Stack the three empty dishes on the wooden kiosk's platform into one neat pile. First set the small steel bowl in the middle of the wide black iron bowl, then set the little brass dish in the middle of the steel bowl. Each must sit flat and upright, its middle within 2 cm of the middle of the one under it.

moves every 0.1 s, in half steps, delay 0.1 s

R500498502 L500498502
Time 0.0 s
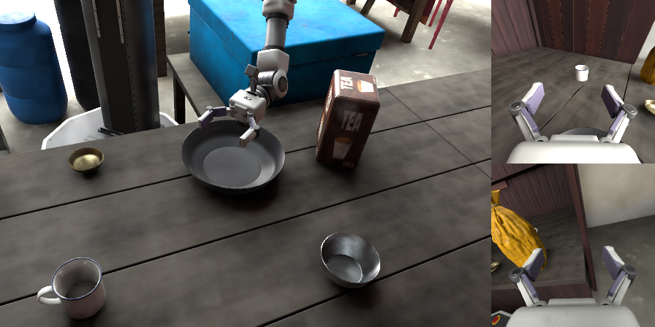C543 R276644428547507412413521455096e283571493 L500638418447507415415504553096e526577518

L512490495500496498500
L531478483503488497460
L551466472510482494460
L560460466517478492460
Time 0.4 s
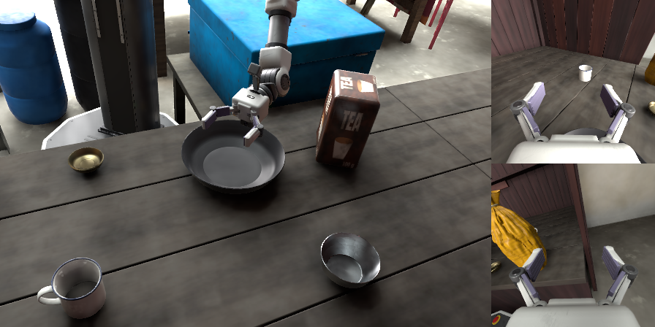C543 R276644428547507412413521455096e283571493 L505635415453510413412504548076e530572517

L553464468523478491460
L539474475527482492500
L522486487528486495500
L510494494526492496500
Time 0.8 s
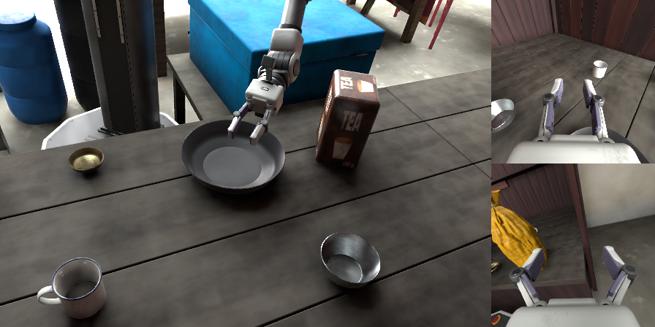C543 R276644428547507412413521455096e283571493 L514630410464527411408502538036e540558512

L502498500519496497500
hold
hold
hold
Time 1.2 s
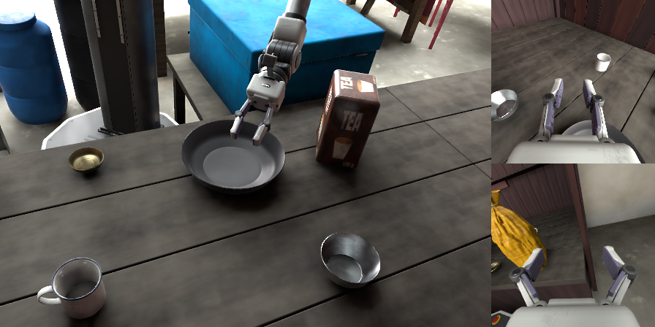C543 R276644428547507412413521455096e283571493 L514630410466535413407500537036e542552509

hold
hold
L497496503
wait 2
L499496504
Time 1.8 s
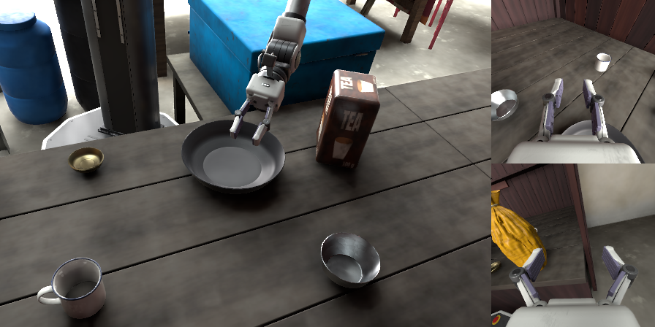C543 R276644428547507412413521455096e283571493 L514630410466535413407500537036e542552509

hold
hold
L500498502
L508498502502498500500
L526500504506496500500
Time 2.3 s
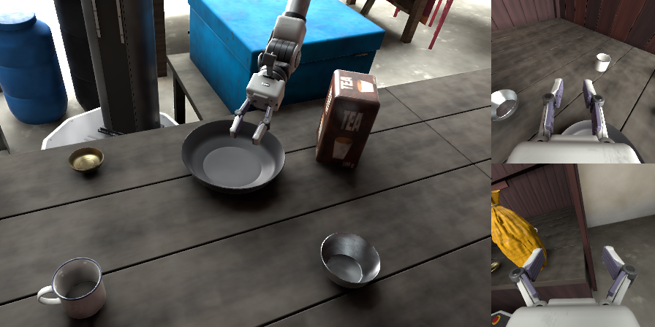C543 R276644428547507412413521455096e283571493 L514630410466535413407500537036e543552509

L550502506513492499500
L577504505517486496500
L600502503522482495500
L618498497527478492500
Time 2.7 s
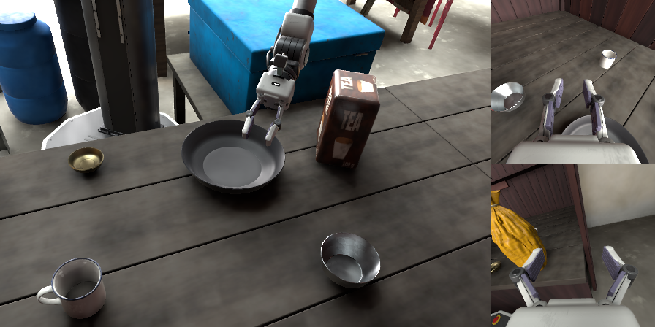C543 R276644428547507412413521455096e283571493 L524631411472543414405498531036e546543503

L629492489529474491500
L630486477528470487500
L625482464526466486500
L610480449523466483500e472428367
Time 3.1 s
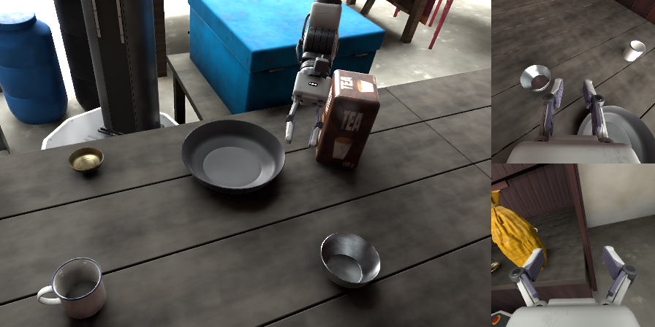C543 R276644428547507412413520455096e283571493 L545630409485557419401499517036e548530491

L589482436519468482500
L564488426515470483500
L537498421512472485500
L511510422508474485500
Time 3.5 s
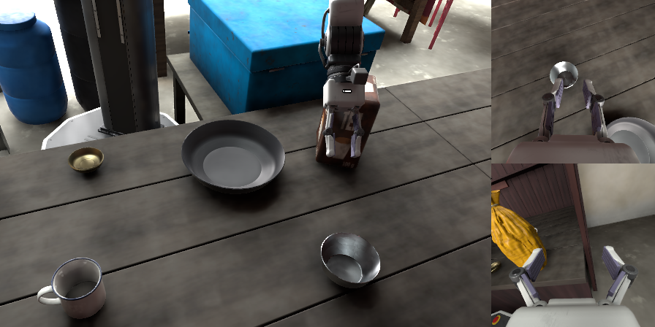C543 R276644428547507412413521455096e283571493 L563627396509568427400508496036e537519460

L492522428505476489500
L476530438502480490500
L469534451501484494500
L468532465501488494500
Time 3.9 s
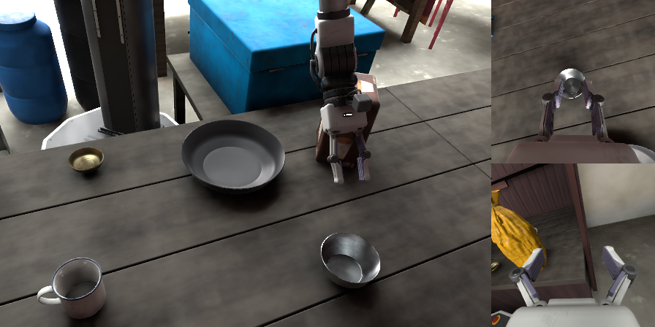C543 R276644428547507412413521455096e283570493 L562631384521570431402514484036e526522444

L472526479501492496500
L480516489500494498500
hold
hold
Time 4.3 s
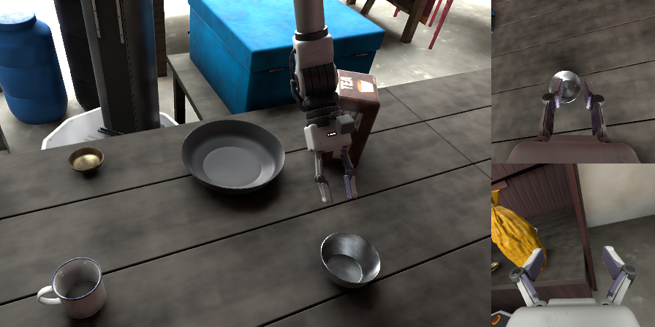C543 R276644428547507412413521455096e283570493 L557637378527570434404516478036e516528436

hold
hold
R500506502e503512503 L498504501e497510497
R500520502e501524502 L498518501e497524497
R501536502e502540500 L498534501e497540497
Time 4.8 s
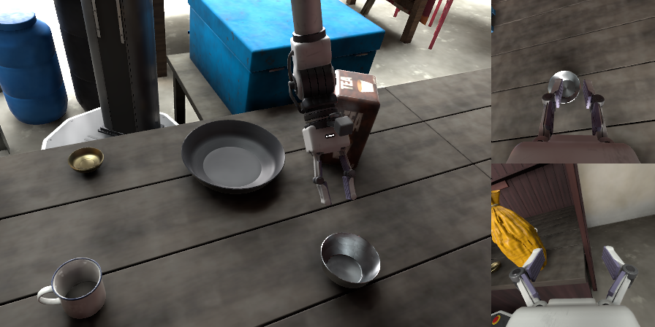C543 R276645428547507412413520455096e283572493 L557638378527570434404516478036e516529436

R500550502e505556505 L500548502e495554497
R500560502e511572515 L500558502e489566495
R500558502e509570513 L500556502e491562496
R500552502e506562508 L500550502e495558497
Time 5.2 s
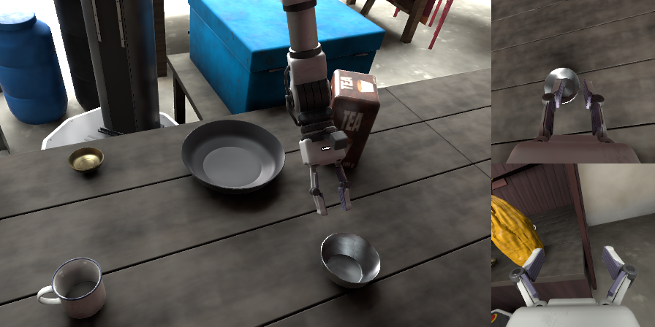C543 R276653428547507412413520455096e284580494 L557646378527570434404517478036e515537436

R500546502e501552502 L500544502e496552499
R499546504e501550502 L500544502e497550497
R500544502e500548500 L498542501e498548500
R500546502e500550500 L498544501e498548500
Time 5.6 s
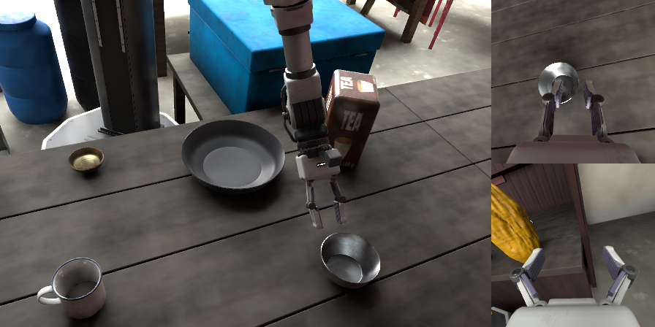C543 R276664428547507412413521455096e284593495 L557657378527570434404516478036e515549435

R500546502e500550500 L500544502e498550500
R499544504e500548500 L500542502e498548500
R500540502e499544498 L500540502e500544500
R500532502e493530488 L500532502e506536501
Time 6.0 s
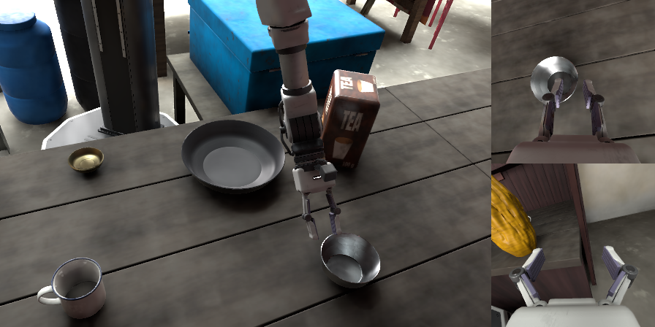C543 R276672428547507412413521455096e284599495 L557665378527570434404516478036e515556435

R500520502e493518488 L500520502e505524503
hold
hold
hold
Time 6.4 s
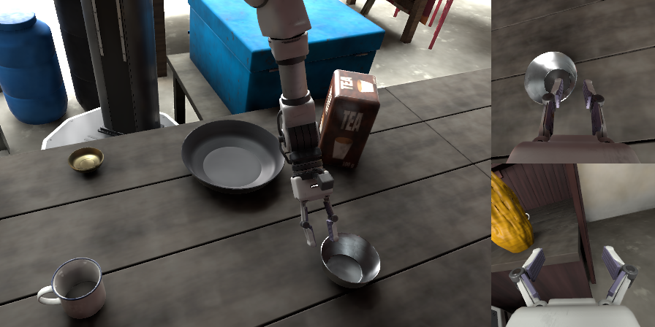C543 R276676428547507412413521455096e283603493 L557669378527570434404516478036e516560436

hold
L500500500
L502512490
L507524479
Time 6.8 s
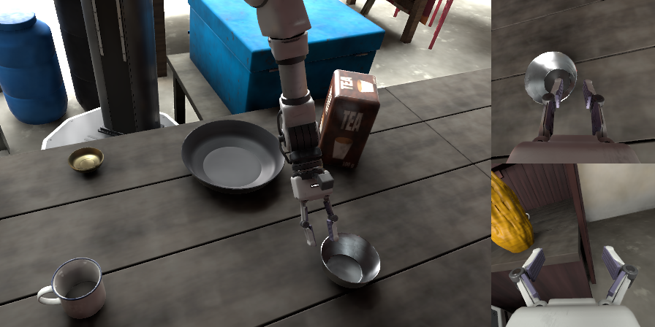C543 R276676428547507412413521455096e283603493 L557669378527570434404516478036e515561435

L510536469
L510538468
L507536471
L506530475
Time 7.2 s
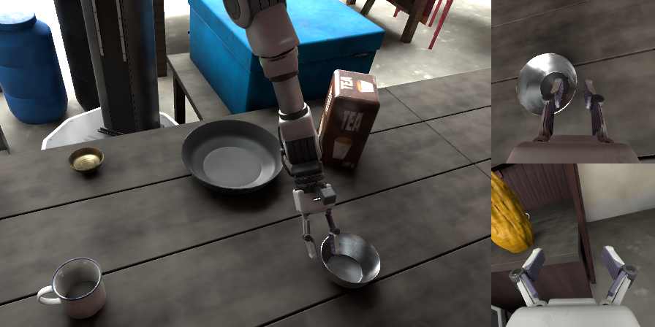C543 R276676428547507412413521455096e283603493 L559676372527570434404516478036e509574434

L507522481
L506514485
L502506492
hold
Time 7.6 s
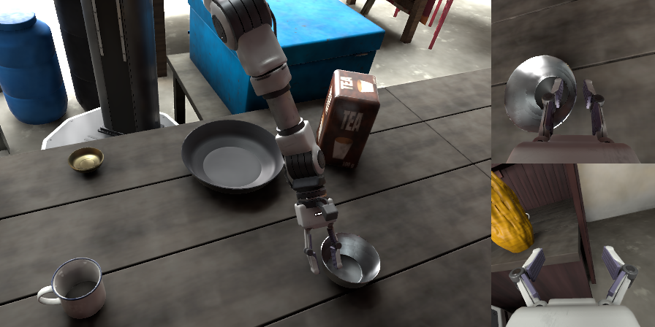C543 R276676428547507412413521455096e283603493 L560681369527570434404516478036e506582436

hold
L500496502498500500464
hold
L500498502500500500500
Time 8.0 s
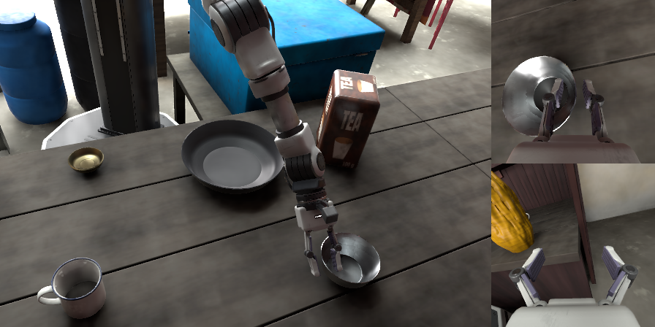C543 R276676428547507412413521455096e283603493 L560681368527570434404516478030e506583436

hold
hold
hold
L499480504
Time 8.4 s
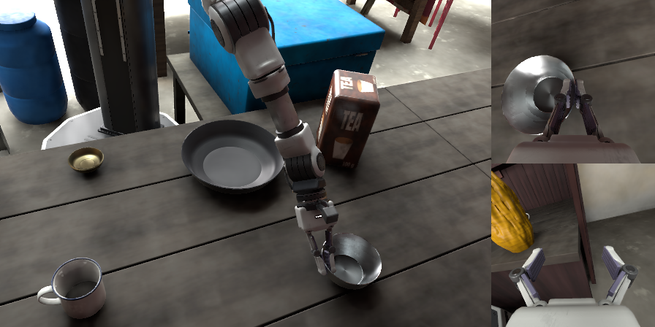C543 R276676428547507412413521455096e283603493 L561681368527569433404517478007e506583436

L497460505
L492434508500502500500
L479424519500506500500
L455422540500508500500
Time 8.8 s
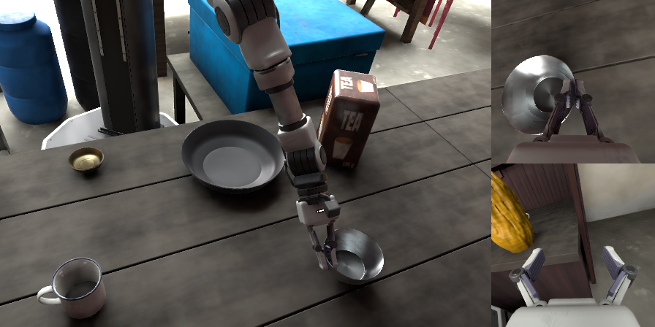C543 R276676428547507412413521455096e283603493 L560674369527569433404517478007e511569434

L431434561500508500500
L410456576500510502500
L402476585500510502500
L399488588500510502500
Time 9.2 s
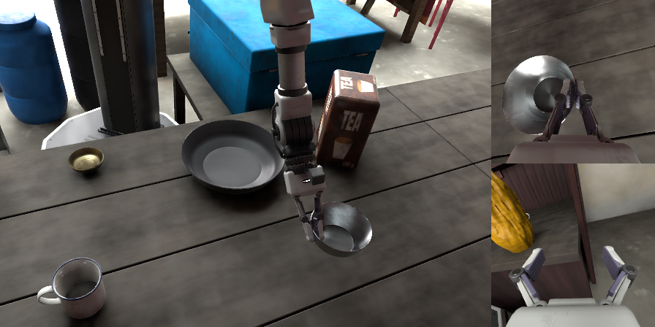C543 R276676428547507412413521455096e283603493 L550664378525569432403517482007e519553438

L401494590500510500500
L404494593500510500500
L407494598500510502500
L414494602500510502500
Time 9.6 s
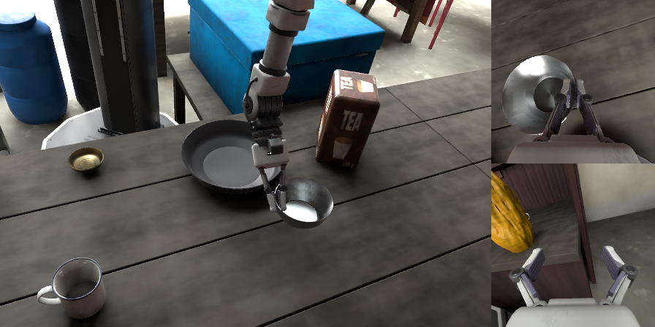C543 R276676428547507412413521455096e283603493 L531663395521570431402517488007e526547445

L418494605500510502500
L423496608500510500500
L426496611500510500500
L430496614500510500500
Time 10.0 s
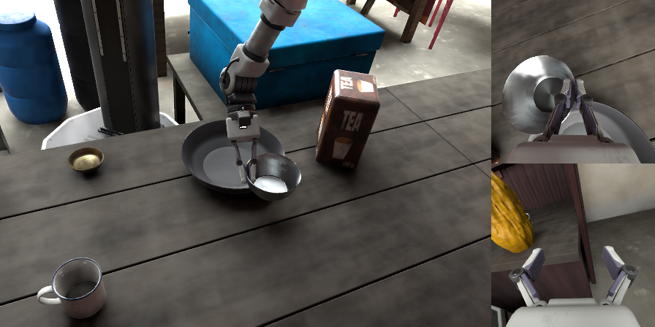C543 R276676428547507412413520455096e283603493 L516662414516570430402517493007e530549449

L434498615500510500500
L437506610500508500500
L443516603500508500500
L453532581500506500500
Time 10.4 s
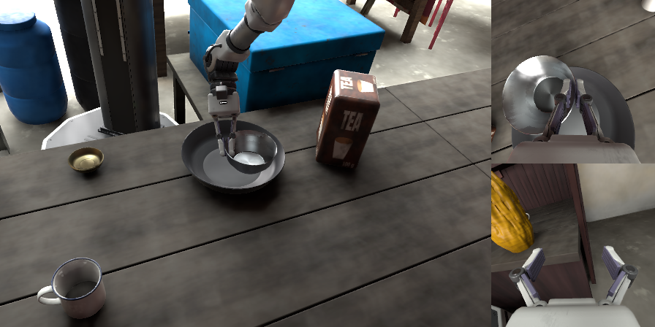C543 R276676428547507412413520455096e283603493 L502662437512569429401517500007e519562438

L465542563500506500500
L478548540
L488542522500502500500
L494526509
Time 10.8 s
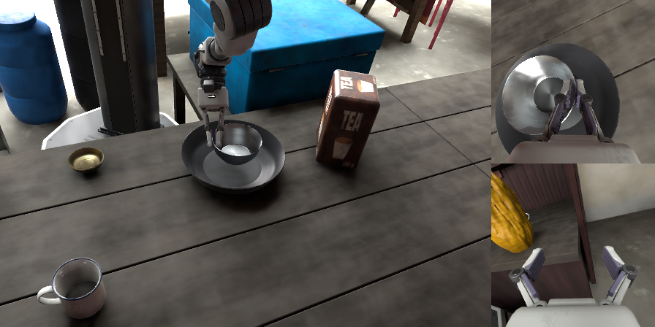C543 R276676428547507412413521455096e283603493 L496670447509569428401516503007e501579431

hold
hold
hold
hold
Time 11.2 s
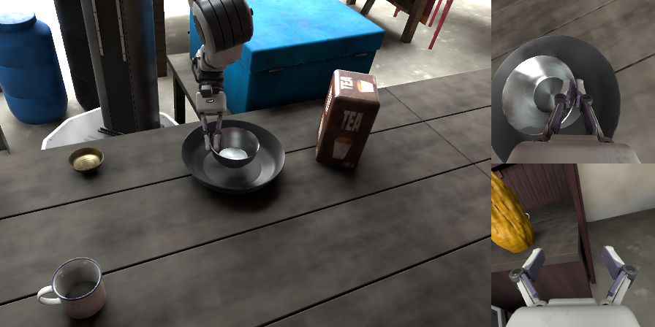C543 R276676428547507412413521455096e283603493 L496672448509569429401516503007e499581430

hold
L502500500
hold
L502500500
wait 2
L500510500
L500522498
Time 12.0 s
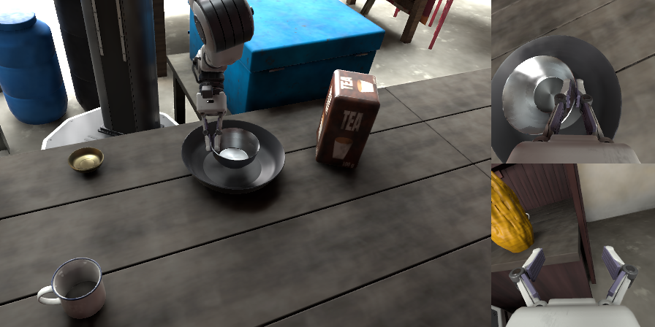C543 R276676428547507412413521455096e283603493 L496672448509569429401517503007e498581430

L499530498
L498528500
L500522502
L500514502
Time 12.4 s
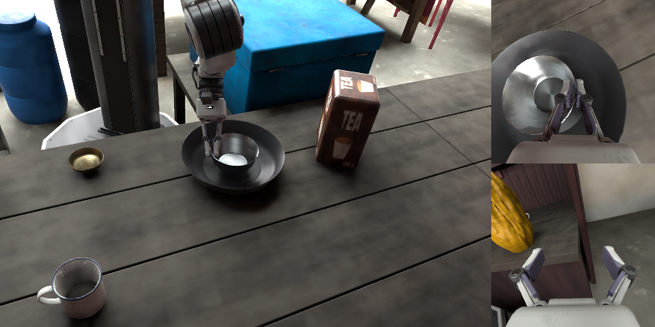C543 R276676428547507412413521455096e283603493 L496677447509569428401516503007e494585430

L500508502
hold
hold
hold
